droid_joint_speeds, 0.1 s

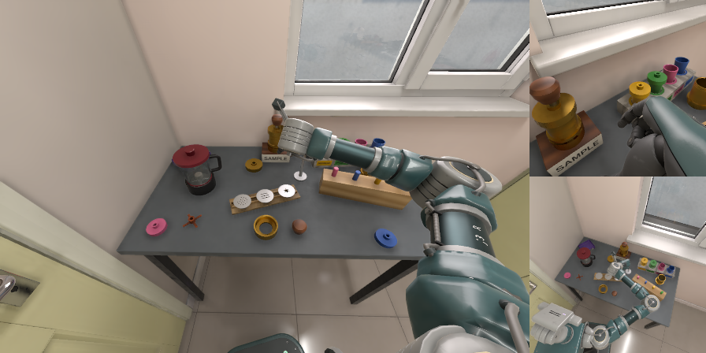R joints 80 53 -78 110 -145 92 -45, 632 -228 148, 58 21 -79, 35 -94 1, 46, tips 15 5 125, 15 89 125, 6 43 74, -9 40 66, -21 39 59. Torso joints 612. Base. Head -13 44. Camera 133 -22 517, 70 -16 -70, -22 -97 0

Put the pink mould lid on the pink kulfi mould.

[0.06, -0.45, -0.15, 0.22, -0.03, 0.43, 0.38, 0.52, 0.000, 0.000, 0.000, 0.000, 0.000, 0.000, 0.000, 0.000, 0.000, 0.000, 0.000, 0.000, 0.000, 0.000, 0.000, -0.013, 0.000, 0.000, 0.00, 0.00, 0.00]
